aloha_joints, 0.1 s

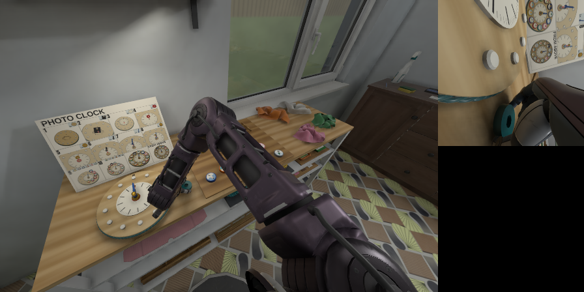R joints 101 5 -141 106 51 -78 101, 492 -91 11, 5 -58 -82, 100 8 0, 30, tips 12 9 104, 13 67 105, 5 37 62, -8 33 55, -18 33 50. Torso joints 602. Base. Camera 124 -43 550, 64 -37 -67, -50 -87 0
[1.758, 0.088, -2.468, 1.845, 0.888, -1.365, 1.760, 0.37, 0.012, 0.009, 0.104, 0.013, 0.067, 0.105, 0.005, 0.037, 0.062, -0.008, 0.033, 0.055, -0.018, 0.033, 0.050, 0.602, 0.000, 0.000, 0.000]

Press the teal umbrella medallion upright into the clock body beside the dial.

[1.758, 0.088, -2.469, 1.844, 0.887, -1.365, 1.760, 0.17, 0.013, 0.013, 0.104, 0.013, 0.062, 0.105, 0.005, 0.037, 0.063, -0.008, 0.033, 0.055, -0.017, 0.033, 0.050, 0.602, 0.000, 0.000, 0.000]
